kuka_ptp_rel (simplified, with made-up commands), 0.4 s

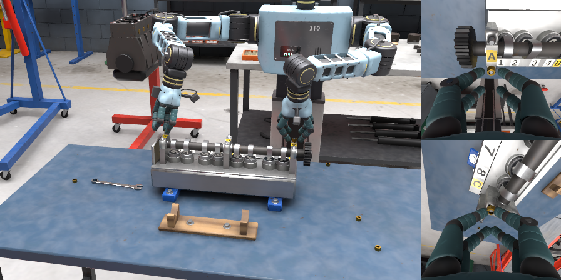R joints 102 65 -106 95 77 -85 4, 518 -408 989, 13 -26 -96, 89 45 -1, 8, tips 18 -12 130, 19 13 130, -19 6 128, -19 -7 128. L joints 85 2 -83 54 -84 103 -35, 490 -9 986, -30 0 -95, 1 -100 0, 21, tips 19 19 131, 19 -18 131, -19 -18 131, -19 18 131. Torso joints 721. Base. Camera 1728 -15 1516, -89 -18 -41, -19 98 -1

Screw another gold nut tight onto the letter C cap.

R: PTP_REL {A1 -3.07, A2 -6.63, A3 2.62, A4 -12.41, A5 7.96, A6 -9.85, A7 39.77}
R: GRIP(0.0)
L: GRIP(20.3)
